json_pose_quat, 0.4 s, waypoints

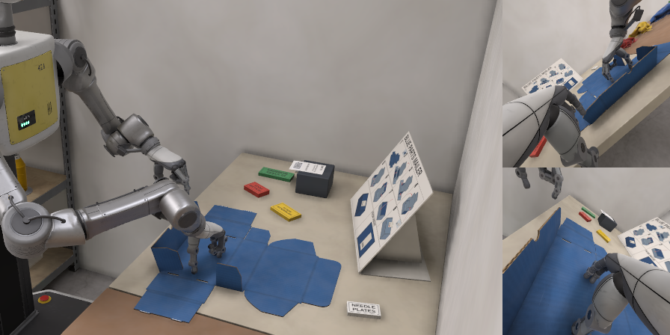R 669 -70 798, 2 1 -100, 33 94 1, 81, tips 11 2 134, 26 100 136, 7 98 135, -11 44 71. L 481 152 855, 27 -5 -96, -95 16 -28, 43, tips 12 -10 131, 16 -92 132, 7 -47 80, -11 -44 72. Base. Camera 1142 -1299 1696, -25 87 -43, 95 30 5
{"right": {"position": [0.669, -0.070, 0.798], "rotation": [0.007, 0.168, 0.986, 0.004], "gripper": 0.081, "thumb": [0.011, 0.002, 0.134], "index": [0.026, 0.100, 0.136], "middle": [0.007, 0.098, 0.135], "ring": [-0.011, 0.044, 0.071]}, "left": {"position": [0.481, 0.152, 0.855], "rotation": [0.089, -0.637, 0.758, -0.108], "gripper": 0.043, "thumb": [0.012, -0.010, 0.131], "index": [0.016, -0.092, 0.132], "middle": [0.007, -0.047, 0.080], "ring": [-0.011, -0.044, 0.072]}, "base": [0.000, 0.000, 0.000]}

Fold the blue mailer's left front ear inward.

{"right": {"position": [0.667, -0.072, 0.780], "rotation": [0.000, 0.168, 0.986, -0.001], "gripper": 0.084, "thumb": [0.011, 0.003, 0.134], "index": [0.025, 0.100, 0.135], "middle": [0.006, 0.108, 0.137]}, "left": {"position": [0.482, 0.153, 0.809], "rotation": [0.090, -0.639, 0.757, -0.103], "thumb": [0.013, -0.010, 0.130], "index": [0.017, -0.092, 0.132]}}
